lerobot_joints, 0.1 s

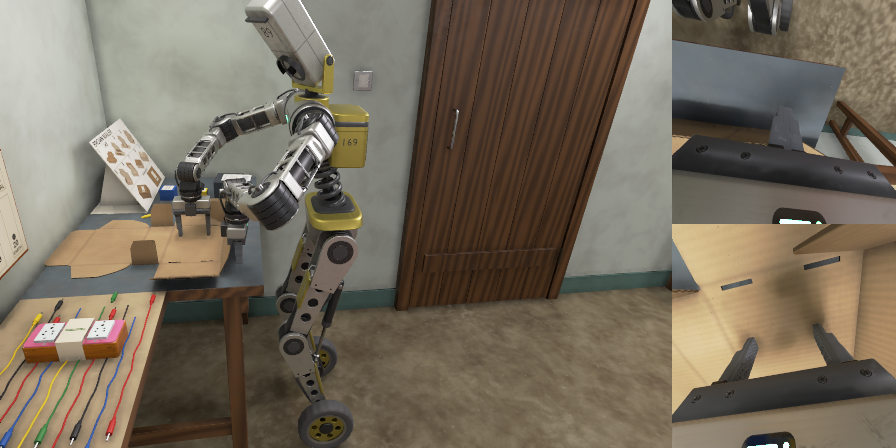R joints 69 17 -98 88 70 -76 -17, 414 -31 15, 0 0 -100, -100 -2 0, 77. L joints 54 64 -90 135 55 -79 72, 258 214 43, 0 0 -100, 6 100 0, 0. Torso joints 450. Base. Camera 192 1317 657, -17 -89 -41, -99 16 5
{"right_j1.pos": 69.4, "right_j2.pos": 17.4, "right_j3.pos": -97.6, "right_j4.pos": 87.6, "right_j5.pos": 70.4, "right_j6.pos": -76.3, "right_j7.pos": -17.1, "right_grip.pos": 70, "left_j1.pos": 54.0, "left_j2.pos": 63.9, "left_j3.pos": -90.0, "left_j4.pos": 135.5, "left_j5.pos": 55.3, "left_j6.pos": -79.3, "left_j7.pos": 71.6, "left_grip.pos": 0, "t1.pos": 449.8, "forward.pos": 0.0, "left.pos": 0.0, "turn_left.pos": 0.0}

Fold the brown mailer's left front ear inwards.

{"right_j1.pos": 68.5, "right_j2.pos": 17.0, "right_j3.pos": -98.2, "right_j4.pos": 86.6, "right_j5.pos": 69.8, "right_j6.pos": -75.3, "right_j7.pos": -17.4, "right_grip.pos": 71, "left_j1.pos": 53.4, "left_j2.pos": 59.8, "left_j3.pos": -89.4, "left_j4.pos": 135.1, "left_j5.pos": 54.6, "left_j6.pos": -81.7, "left_j7.pos": 79.0, "left_grip.pos": 0, "t1.pos": 449.1, "forward.pos": 0.0, "left.pos": 0.0, "turn_left.pos": 0.0}
